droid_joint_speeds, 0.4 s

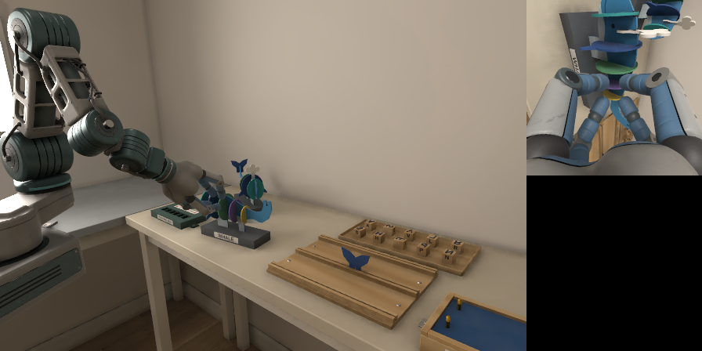R joints -22 122 21 138 -51 5 -22, 417 -270 122, 73 -28 -62, 16 -82 55, 26, tips 0 -22 158, 23 0 158, 0 22 157, -23 0 157. Torso joints 576. Base. Camera -316 -695 383, 91 35 -24, 34 -94 -6

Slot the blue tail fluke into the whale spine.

[0.15, -0.29, -0.07, -0.01, 0.33, -0.47, 0.58, 0.84, 0.000, 0.000, 0.000, 0.000, 0.000, 0.000, 0.000, 0.000, 0.000, 0.000, 0.000, 0.000, 0.000, 0.000, 0.000, 0.000]
